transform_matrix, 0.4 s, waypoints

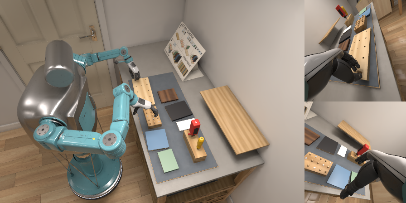R 462 1 257, 0 0 -100, 100 0 0, 96, tips 15 -12 123, 21 106 124, 4 106 125. L 349 483 54, 0 0 -100, -79 61 0, 15, tips 15 -32 124, 24 -62 125, 7 -62 126. Base. Camera 529 -694 1219, -2 63 -78, 100 4 0
right matrix: 0.000 1.000 0.000 0.462 1.000 0.000 0.000 0.001 0.000 0.000 -1.000 0.257; gripper: 0.096; thumb: 0.015 -0.012 0.123; index: 0.021 0.106 0.124; middle: 0.004 0.106 0.125
left matrix: -0.610 -0.792 -0.001 0.349 -0.792 0.610 -0.002 0.483 0.002 0.000 -1.000 0.054; gripper: 0.015; thumb: 0.015 -0.032 0.124; index: 0.024 -0.062 0.125; middle: 0.007 -0.062 0.126
base: 0.000 0.000 0.000

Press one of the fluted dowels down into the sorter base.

left matrix: -0.601 -0.799 -0.004 0.356 -0.799 0.601 0.007 0.477 -0.003 0.007 -1.000 0.068
